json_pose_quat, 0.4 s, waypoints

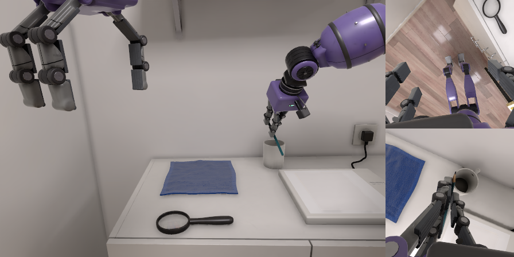R 474 -614 184, 36 -44 -82, -78 -63 -1, 6. L 548 -5 375, 0 0 -100, 0 -100 0, 128. Camera 286 210 423, 50 -82 -28, -86 -51 -5
{"right": {"position": [0.474, -0.614, 0.184], "rotation": [0.123, 0.860, -0.415, 0.272], "gripper": 0.006}, "left": {"position": [0.548, -0.005, 0.375], "rotation": [0.000, 1.000, 0.001, -0.001], "gripper": 0.128}}

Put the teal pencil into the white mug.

{"right": {"position": [0.479, -0.662, 0.217], "rotation": [0.181, 0.800, -0.328, 0.468], "gripper": 0.000}, "left": {"position": [0.549, -0.005, 0.375], "rotation": [0.001, 1.000, 0.001, 0.000]}}
